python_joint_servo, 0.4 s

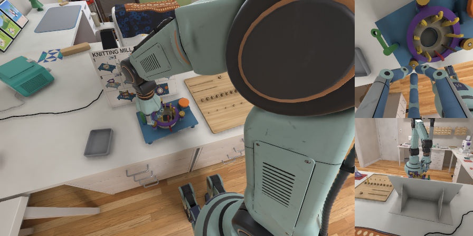R joints -27 11 106 -6 53 167, 389 195 153, -1 0 -100, -74 -68 1, 8, tips 0 -12 146, 10 6 146, -10 6 146. Torso joints 154. Camera 50 189 642, 53 -16 -83, -30 -96 0
arm.servo_j([-0.463, 0.198, 1.846, -0.103, 0.929, 2.915])
arm.gripper.move(0.008)
arm.move_thumb(0.000, -0.012, 0.146)
arm.move_index(0.010, 0.006, 0.146)
arm.move_middle(-0.010, 0.006, 0.146)
torso.move(0.154)

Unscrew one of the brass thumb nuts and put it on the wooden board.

arm.servo_j([-0.459, 0.237, 1.870, -0.107, 0.868, 2.884])
arm.move_thumb(0.000, -0.012, 0.147)
arm.move_index(0.010, 0.006, 0.147)
arm.move_middle(-0.010, 0.006, 0.147)
